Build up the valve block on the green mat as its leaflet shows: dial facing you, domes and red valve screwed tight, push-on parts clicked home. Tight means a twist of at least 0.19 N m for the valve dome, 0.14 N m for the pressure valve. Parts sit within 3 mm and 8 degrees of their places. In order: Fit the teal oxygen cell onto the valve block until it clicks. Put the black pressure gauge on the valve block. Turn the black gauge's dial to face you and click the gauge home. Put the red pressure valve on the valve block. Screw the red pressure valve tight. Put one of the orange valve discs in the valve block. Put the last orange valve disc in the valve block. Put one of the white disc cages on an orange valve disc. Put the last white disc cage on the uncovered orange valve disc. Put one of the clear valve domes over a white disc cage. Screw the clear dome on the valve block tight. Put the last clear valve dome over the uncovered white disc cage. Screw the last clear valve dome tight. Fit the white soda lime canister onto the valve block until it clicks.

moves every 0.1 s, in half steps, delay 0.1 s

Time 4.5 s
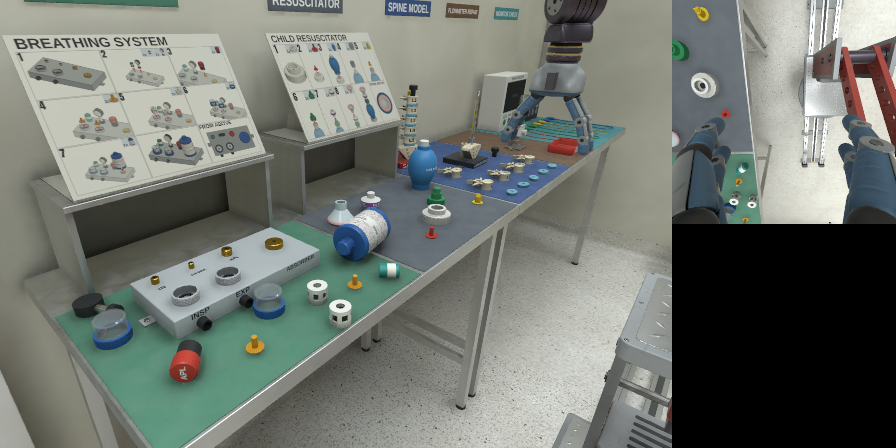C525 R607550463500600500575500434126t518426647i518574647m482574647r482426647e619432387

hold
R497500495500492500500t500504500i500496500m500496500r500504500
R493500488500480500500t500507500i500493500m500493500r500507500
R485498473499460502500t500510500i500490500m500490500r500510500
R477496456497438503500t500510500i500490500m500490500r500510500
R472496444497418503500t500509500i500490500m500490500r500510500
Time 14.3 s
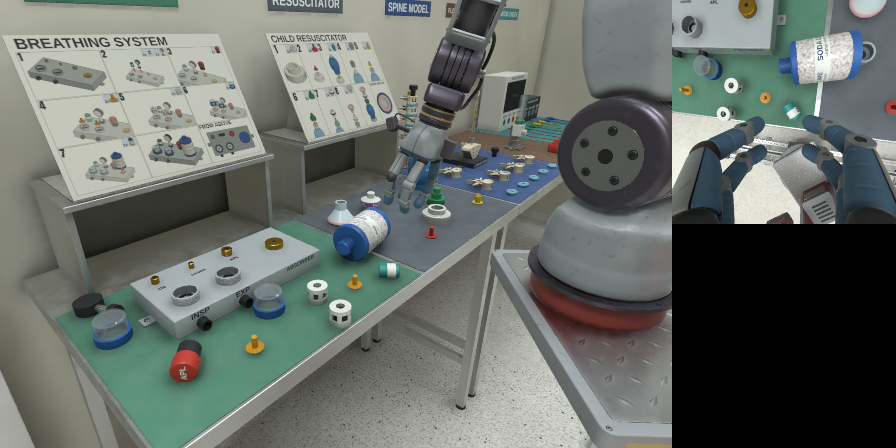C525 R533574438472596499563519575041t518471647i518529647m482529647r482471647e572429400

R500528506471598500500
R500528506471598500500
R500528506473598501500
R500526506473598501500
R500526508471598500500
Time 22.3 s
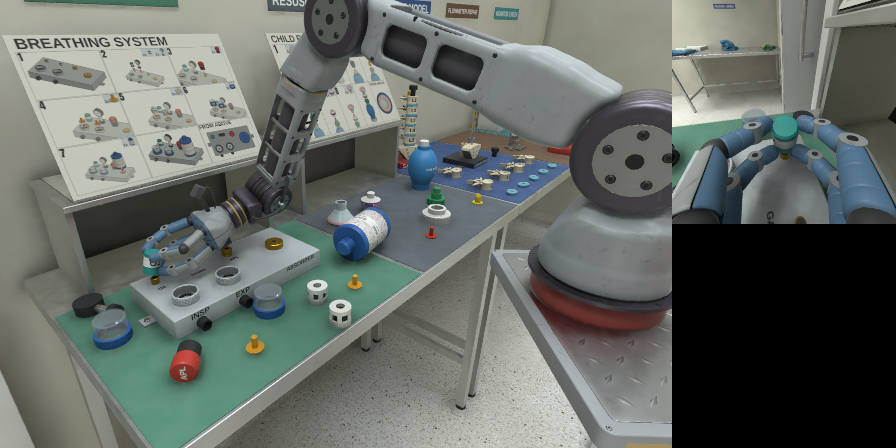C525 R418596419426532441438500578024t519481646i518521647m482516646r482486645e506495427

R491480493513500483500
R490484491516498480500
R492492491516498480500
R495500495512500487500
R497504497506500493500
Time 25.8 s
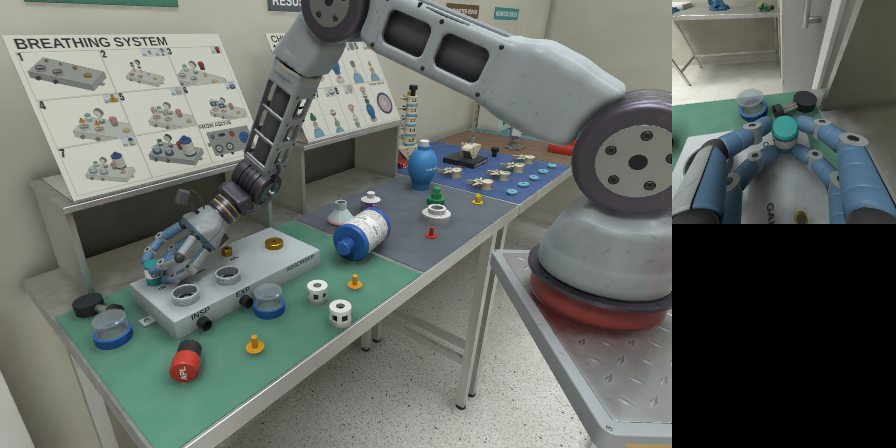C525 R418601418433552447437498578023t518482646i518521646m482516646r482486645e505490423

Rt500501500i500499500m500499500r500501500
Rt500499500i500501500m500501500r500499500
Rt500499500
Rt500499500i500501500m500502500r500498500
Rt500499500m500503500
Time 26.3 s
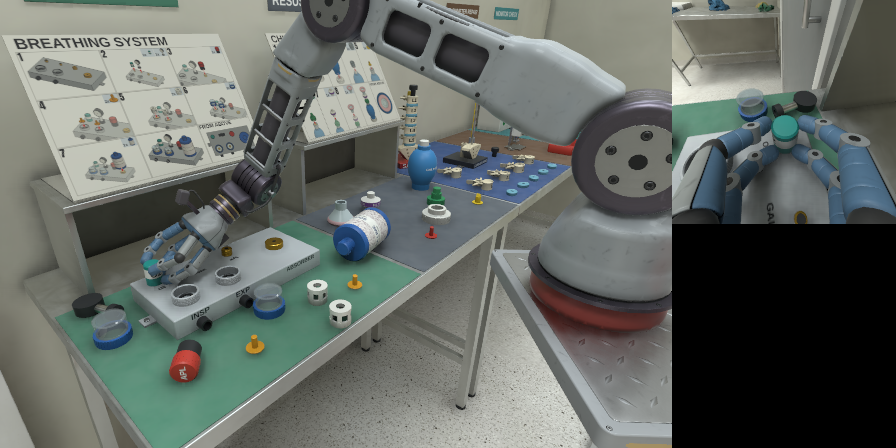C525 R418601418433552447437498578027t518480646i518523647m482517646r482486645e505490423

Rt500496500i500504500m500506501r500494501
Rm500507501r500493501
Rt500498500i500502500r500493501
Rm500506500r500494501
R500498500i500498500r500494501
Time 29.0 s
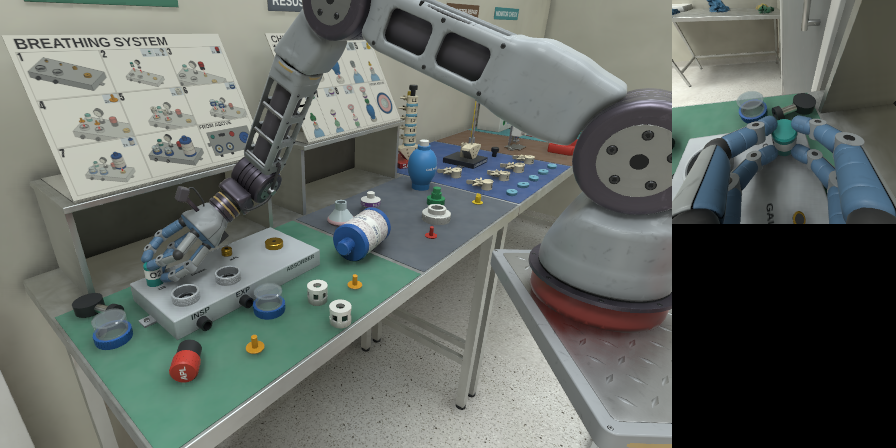C525 R418599418432551447437498578014t519486645i518516645m482516646r482485645e506489423

hold
R501518498501500498500i500474487m500472486r500526488
R501510498
R501502498
R501496498
R501494498
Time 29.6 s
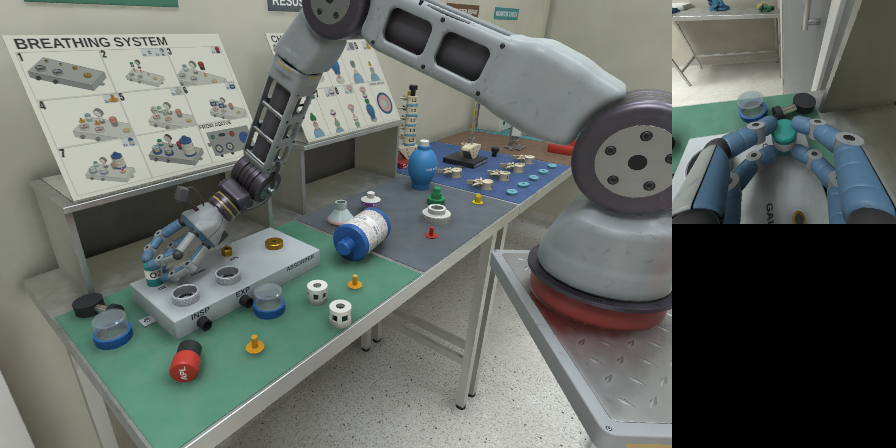C525 R418599418433552447437498578014t519486645i518516645m482516646r482485645e506489423

hold
Rt499511495i500478489m500474487r500524488
Rt499510495i500479490m500476488r500522489
Rt499509496i500480491m500477489r500521490
R501498498t499503498i500488495m500485493r500513494
R501500498t499491502i500503500m500501499r500498499
Rt499483503i500513502m500512501r500488501
Rt499481503i500516502m500515501r500485501
Rt500487502i500515502m500515501
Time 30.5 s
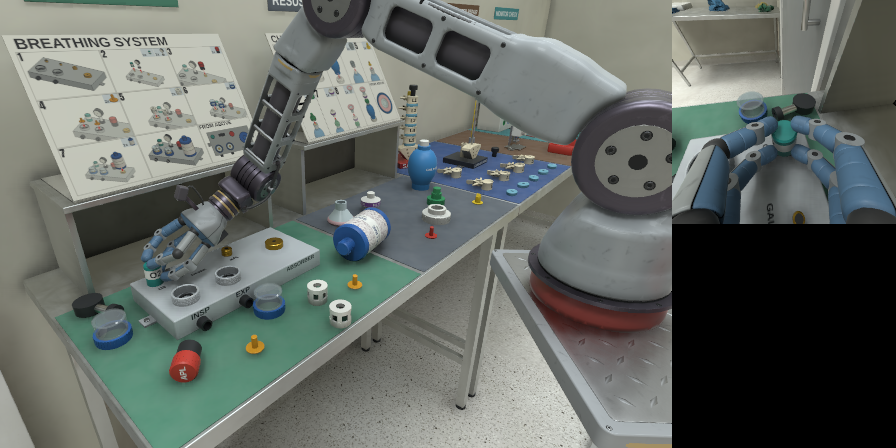C525 R418599418433552447437498578027t518478646i518521646m482520646r482479646e506488423

Rt500496500i500507500m500506500r500494500
Ri500501500r500499500
Rt500501500m500499500
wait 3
R507494506502498499500
R514486510506498500500t500498500i500501500m500501500r500498500
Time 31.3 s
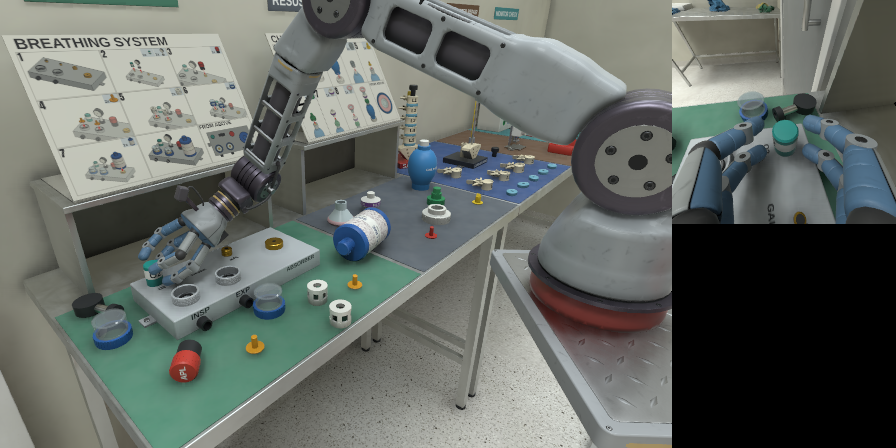C525 R418599418433552447437498578042t518471647i518529647m482529647r482471646e506488423

R517472505520492502500t500495500i500505500m500505500r500495500
R513462489536484504500t500493500i500507500m500507500r500493500
R504452470555474505500t500495500
R494452455570464503500i500503500m500503500
R487450444577456501500
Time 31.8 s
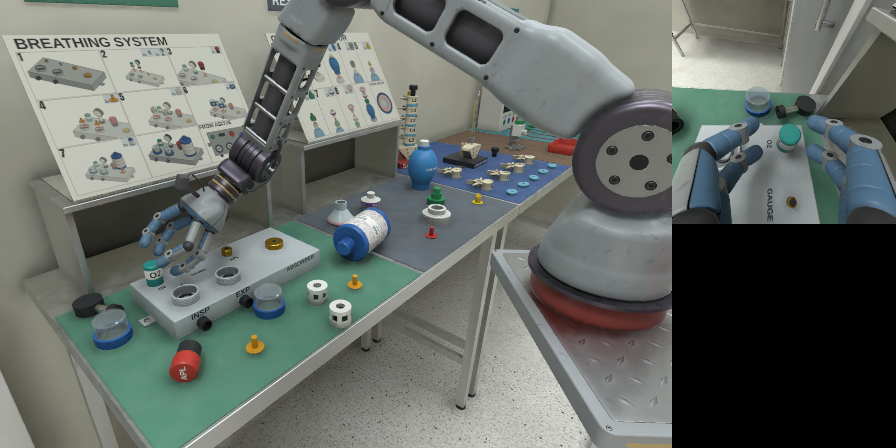C525 R421591416438565456427473563055t518464647i518535647m482535647r482465646e510472413

R481456443575452499500
R474470453568452494500
R464486465562454493500
R457500477557456491500
R449512488551456488500
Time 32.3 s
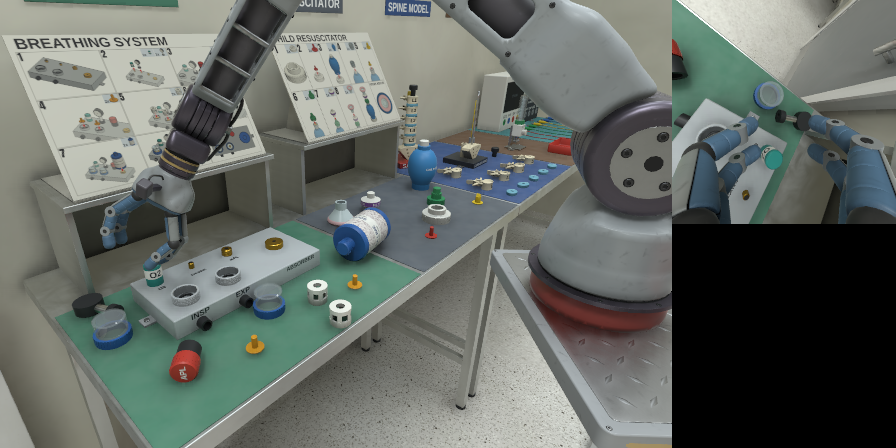C525 R416583405453586479412453509055t518464647i518536647m482536647r482464646e510463397

R443524496548456485500
R434532498551450481500
R425540500554444478500
R427544502551446475500
R436544505542454477500
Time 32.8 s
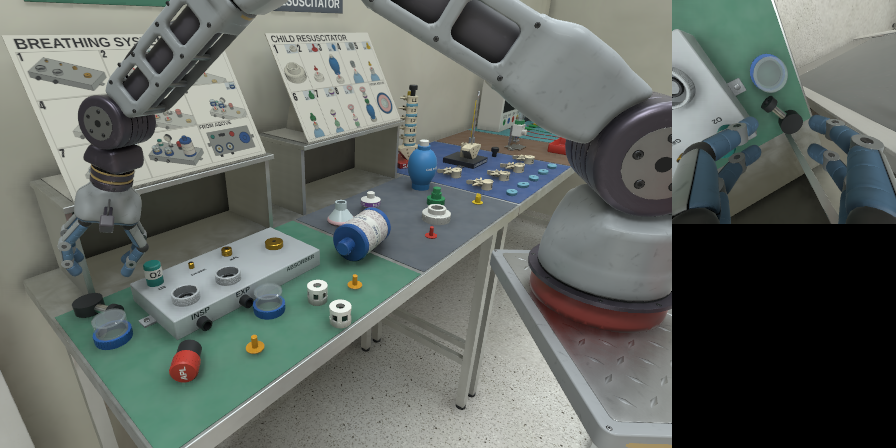C525 R398591404472596507418480446055t518464647i518536647m482536647r482464646e494484385

R457536504530468483500
R476526504517482490500
R489512501
R496506501
hold
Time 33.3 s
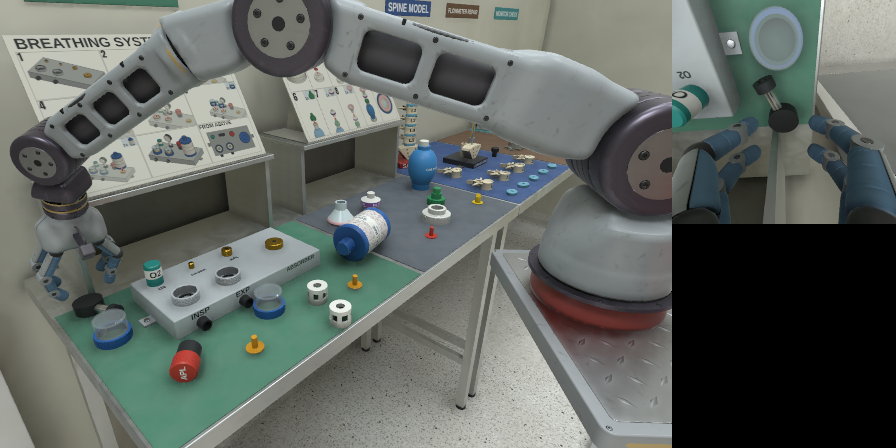C525 R390598405480596520430500429055t518464647i518536647m482536647r482464646e488498382

hold
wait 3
R499506502
R497514503
R496526505
R495532505
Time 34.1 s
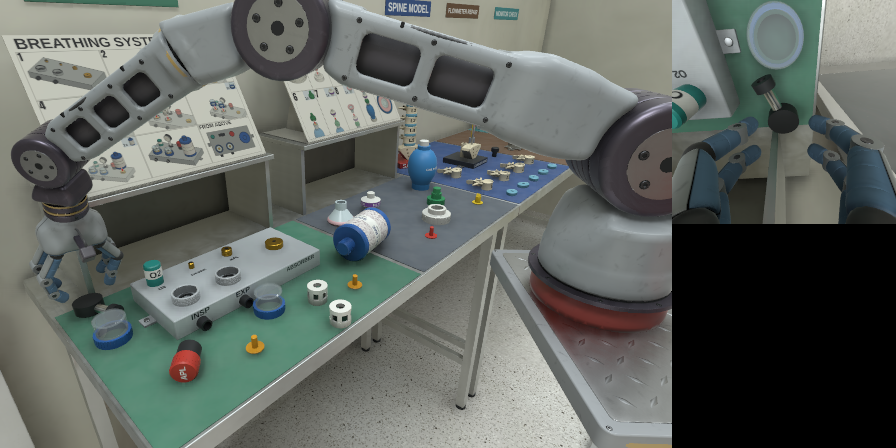C525 R390600406480596520430500429055t518464647i518536647m482536647r482464646e487500383

R494538507500498500500
R493540509t500502500i500498500m500498500r500501501
R493538509t500505500i500495500m500495500r500505501
R492534506t500505500i500495500r500505500
R493526504t500506500i500495500m500495500r500505500
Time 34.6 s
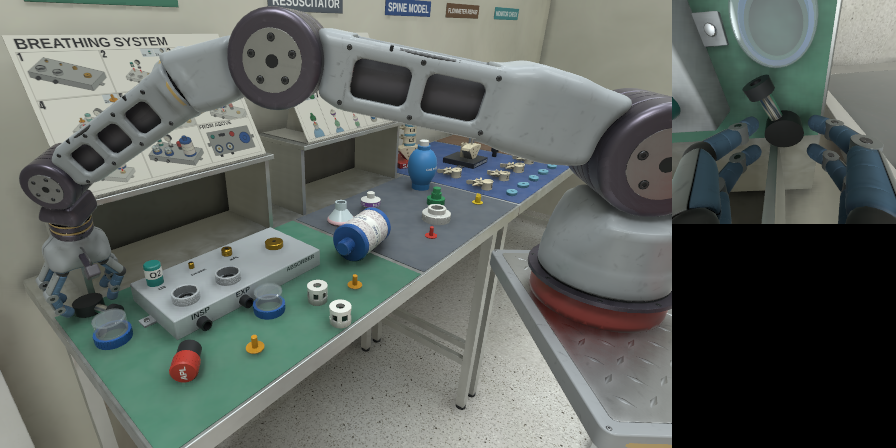C525 R388609407480596519430500428052t518466647i518534647m482534647r482465647e486507384

R497518503t500506500i500495500m500495500r500505500
R499506502t500506500i500495500m500495500r500505500
Rt500506500i500495500m500495500r500505500
R500502500t500506500i500495500m500495500r500505500
Rt500501500i500495500m500499500r500505500
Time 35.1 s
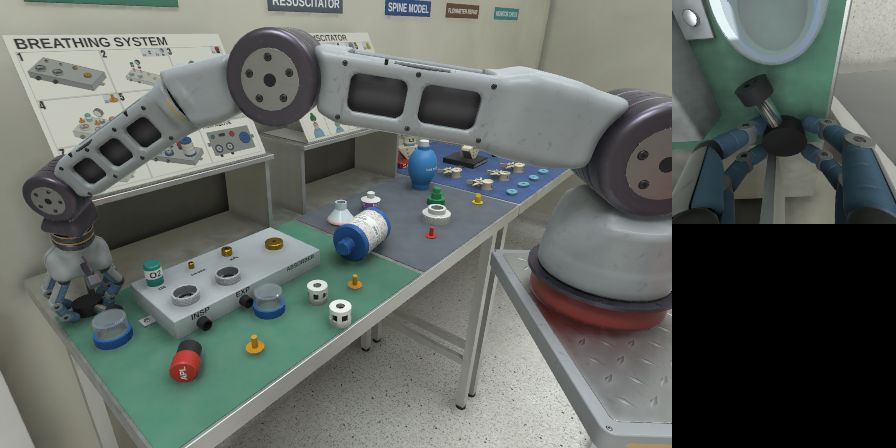C525 R387613408480596519430500428037t518474647i518527647m482527647r482473647e485511384

Rt500502499i500498499m500498499r500502499
Rt500511497i500486496m500486496r500513496
Rt500520492i500474490m500473490r500525490
Rt500525489i500466485m500466485r500533485
Rt500524490m500467486r500531486
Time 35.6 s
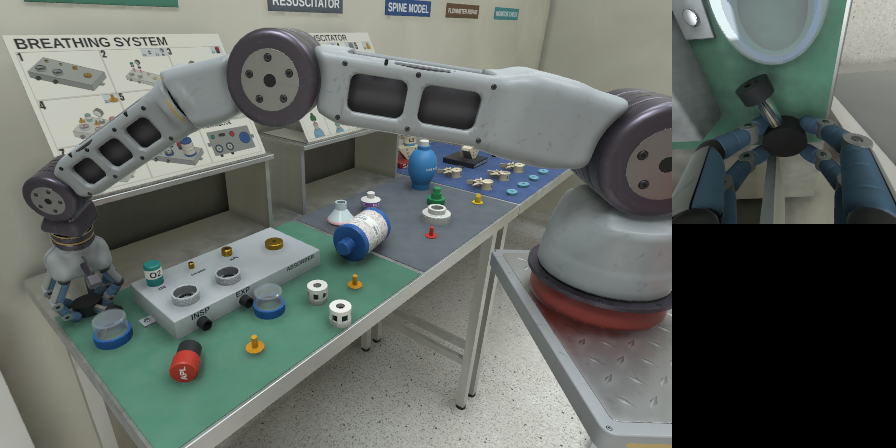C525 R387613408480596519430500428031t519477646i518525646m482525646r482477646e485511384

Rr500530487
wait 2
R504488499
R509474496
R516448494
R522432490
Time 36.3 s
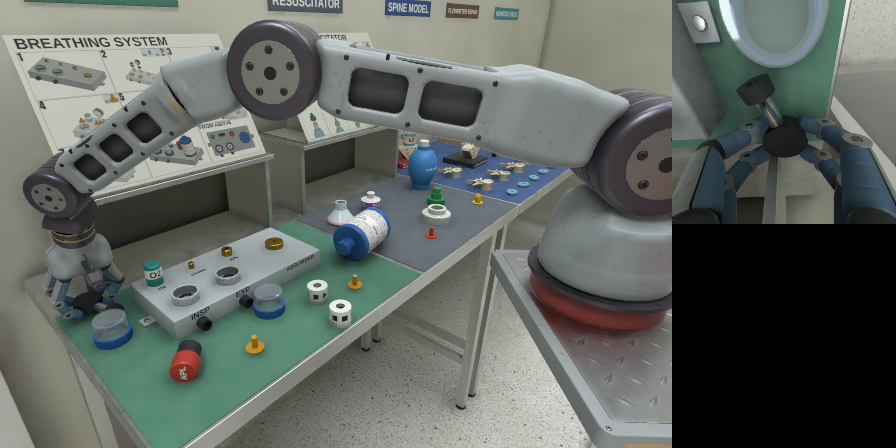C525 R389610408480596519430500428030t519478646i518524646m482525646r482477646e485508384

R528420483
R533426472
R544444456
R553466444
R563486433
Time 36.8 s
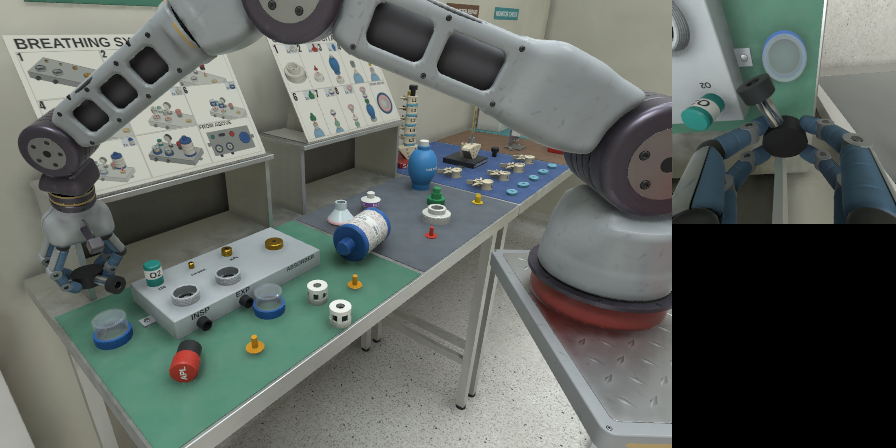C525 R396593402479596519430500428030t519478646i518524646m482525646r482477646e492487381

R566496427
R566506427
R561514432
R549534443
R536552460
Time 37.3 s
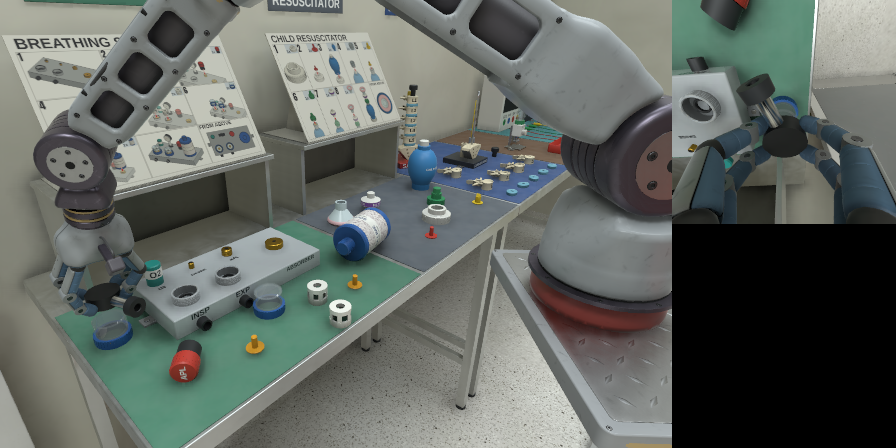C525 R413592384480596520430500428030t519478646i518524646m482525646r482477646e499472371

R523568477
R512568487
R504552495
R501532498
R500514500
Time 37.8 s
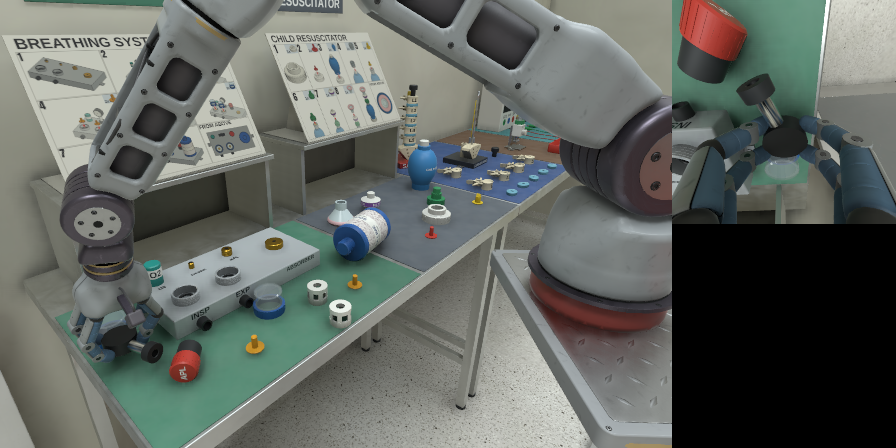C525 R419608377480596520430500428030t519478646i518524646m482525646r482477646e496479367

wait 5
R500500500
hold
hold
R500502500
R500506500
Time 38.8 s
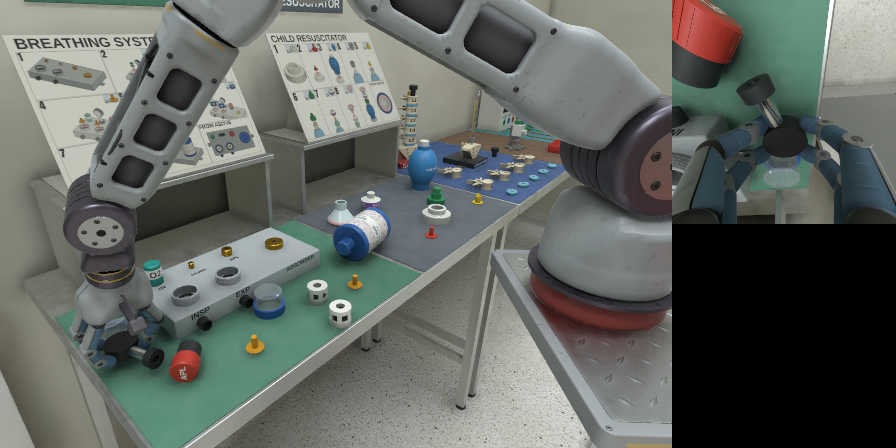C525 R419609377480596519430500428030t519478646i518524646m482525646r482477646e495479367

R500510500
R500512500
R500512500
R500510500t499522491i501467485m501467486r501530487
Ri501467485m501467486r501530487
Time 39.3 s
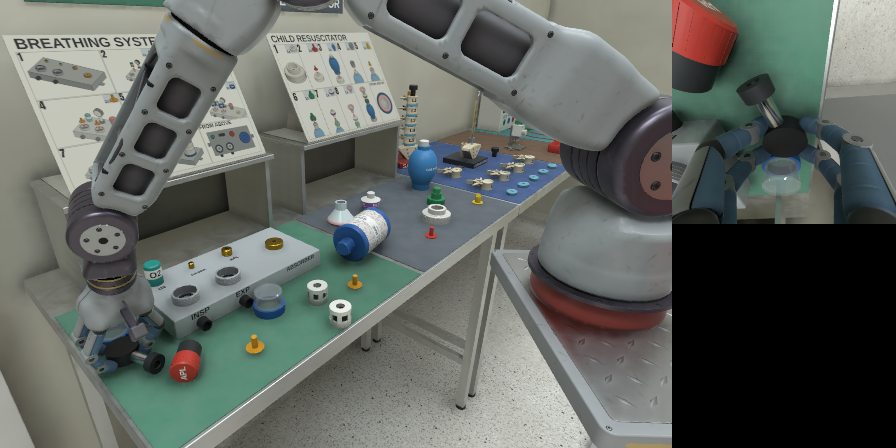C525 R419612377480596519430500428030t519478646i518524646m482525646r482477646e494481367

Ri501467485m501467486r501530487
Ri501467486m501467486r501530488
Ri501467486m501467486r501530488
Rt500514495i501479493m501479493r501519494
R500502500t500502499i500496499m500496499r500503499
Rt500499500i500501500m500501500r500500499
Rr500500499
Rt499500500i500501500r500500499
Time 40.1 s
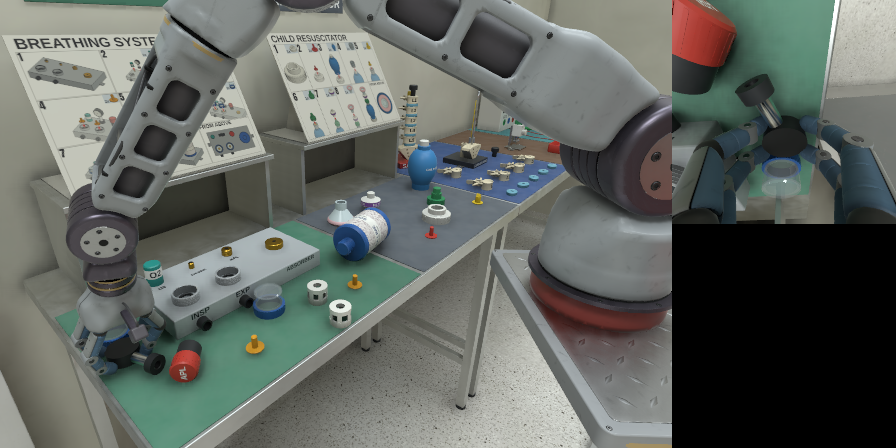C525 R419613377480596519430500428033t519476646i518526646m482526646r482475646e494481367

Rt500499500m500500499
Rt500496500i500504500m500503500r500497500
Rt500491500i500509500m500508500r500492501
Rt500488500i500512500m500511500r500489501
Rt500489500i500511500m500506500r500492501
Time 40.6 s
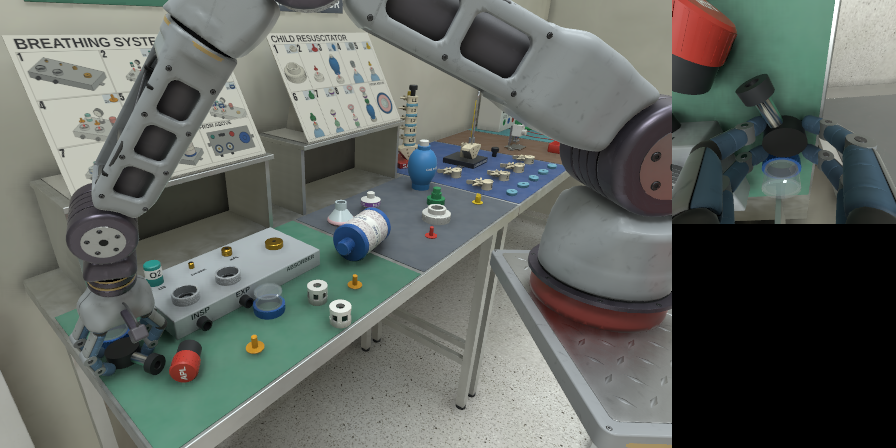C525 R419613377480596519430500428041t519472646i518529646m482530646r482472646e494481367

Rt500495500i500508500m500501500r500497500
Rt500501500
hold
Rt500500501i500503500
Rt500501500i500496500
R500500500t500507499i500489499m500490498r500510498
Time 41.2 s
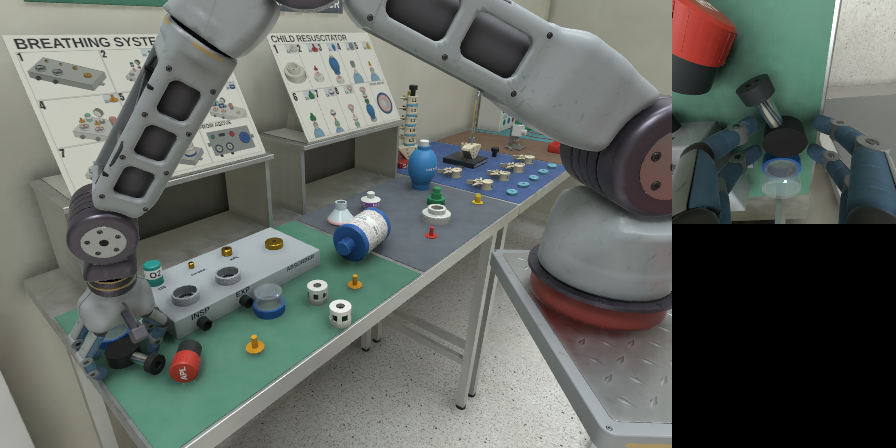C525 R419613377480596519430500428060t519464647i518540646m482535646r482465646e494481367

Rt500515497i500478497m500480496r500521496
Rt500500501i500498501m500502501r500498501
Rt500494501
Rt500491502i500509502m500512502r500488502
Rt500495500m500505500r500495500
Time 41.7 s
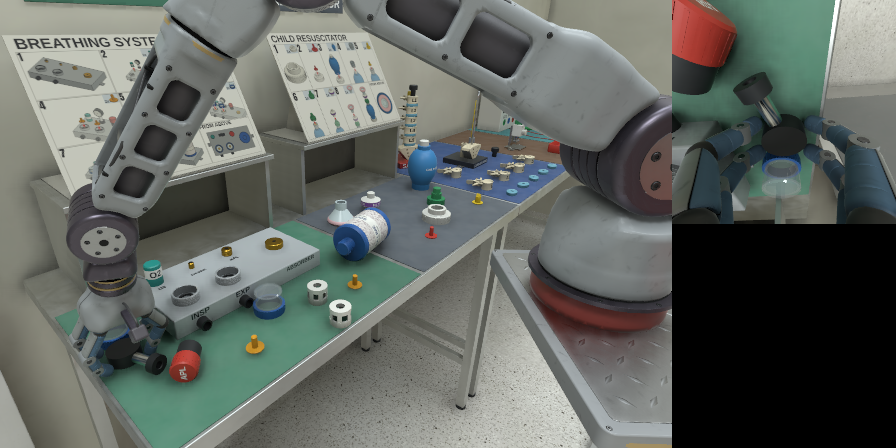C525 R419612377480596519430500428049t519467646i518532646m482533647r482468647e494481367

Rt500499500i500504500m500501500
Ri500503500
Ri500503500
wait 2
R502490499500504500500
R504480495498508499500i500502500m500501500r500499500
R504468495493524502500i500501500
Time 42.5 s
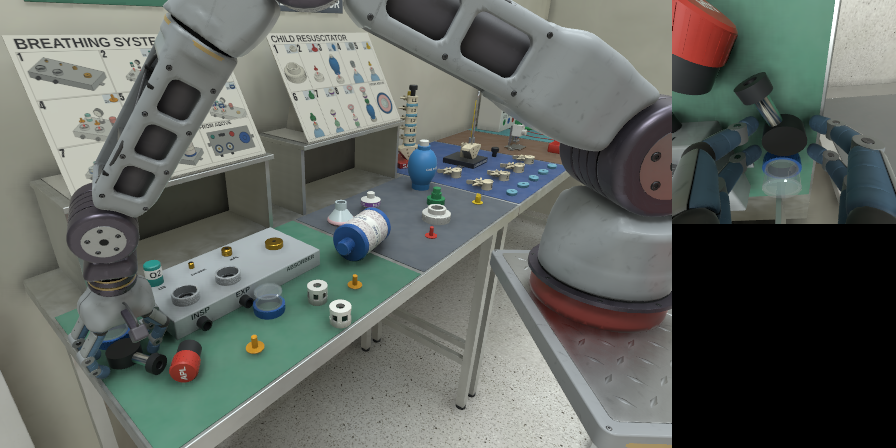C525 R419611377480596520429500430056t519464647i518537647m482535647r482465647e495480367

R501466496487542502500i500499500
R500470500480564503500
R498478501479580502500
R495484503479590502500
R495484505479594500500
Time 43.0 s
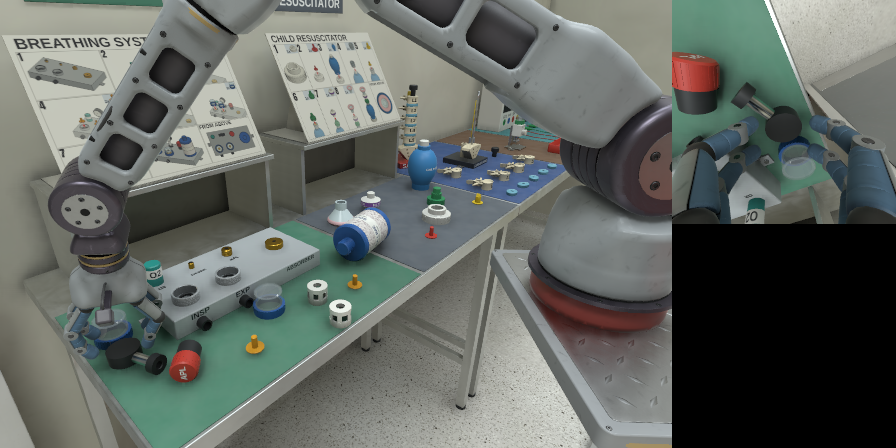C525 R419605376486598515406492467056t519465647i518536647m482536647r482464646e497477368

R494486507480594498500
R495486505482594499500
R495488503485596496500
R495490505485596494500
R492496506488596492500
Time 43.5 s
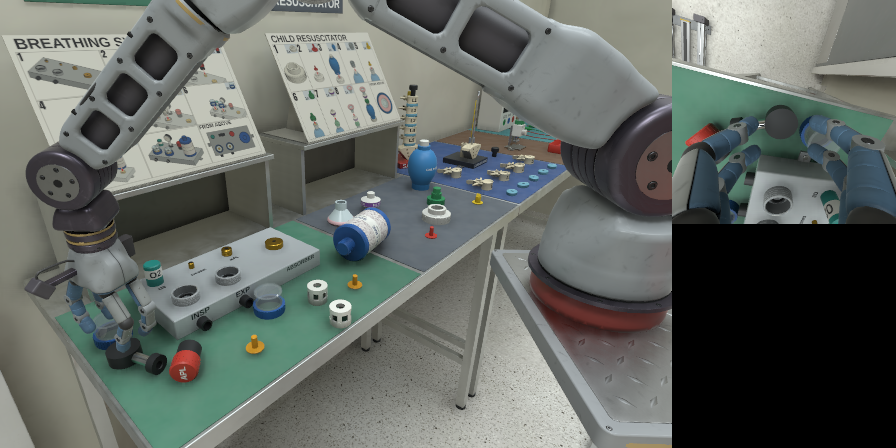C525 R418600377498600505419495559056t519465647i518536647m482536647r482464646e495480373

R495500505490596491500
R495502503493596488500
R495500505494596486500
R495502505496596484500
R495502505499596483500
